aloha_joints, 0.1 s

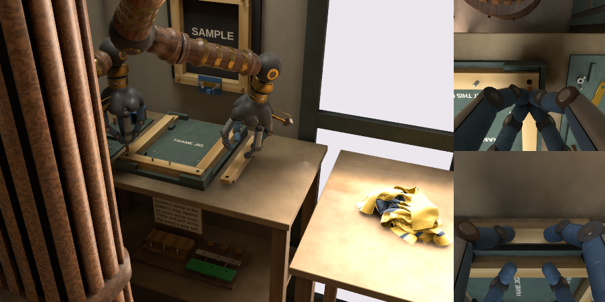R joints -58 55 110 84 136 81 -3, 615 -99 64, -3 26 -97, -77 61 18, 62, tips 0 -41 179, 40 0 179, 0 41 178, -41 0 179. L joints -18 -13 12 115 3 -103 -32, 438 218 97, 0 -1 -100, -78 63 -1, 3, tips 0 11 178, 11 0 178, 0 -12 179, -11 0 178. Torso joints 604. Base. Camera -626 -723 895, 75 41 -52, 48 -88 -1
[-0.310, -0.222, 0.206, 2.014, 0.058, -1.794, -0.560, 0.02, 0.000, 0.011, 0.178, 0.011, 0.000, 0.178, 0.000, -0.012, 0.179, -0.011, 0.000, 0.178, -1.006, 0.956, 1.926, 1.459, 2.376, 1.407, -0.045, 0.32, 0.000, -0.041, 0.179, 0.040, 0.000, 0.179, 0.000, 0.041, 0.178, -0.041, 0.000, 0.179, 0.604, 0.000, 0.000, 0.000]

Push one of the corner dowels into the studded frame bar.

[-0.356, -0.234, 0.235, 2.027, 0.060, -1.799, -0.541, 0.00, -0.002, -0.010, 0.164, -0.021, -0.001, 0.154, 0.000, 0.023, 0.152, 0.023, 0.000, 0.151, -1.006, 0.957, 1.925, 1.460, 2.375, 1.407, -0.045, 0.32, 0.000, -0.041, 0.179, 0.041, 0.000, 0.178, 0.000, 0.041, 0.178, -0.041, 0.000, 0.178, 0.604, 0.000, 0.000, 0.000]
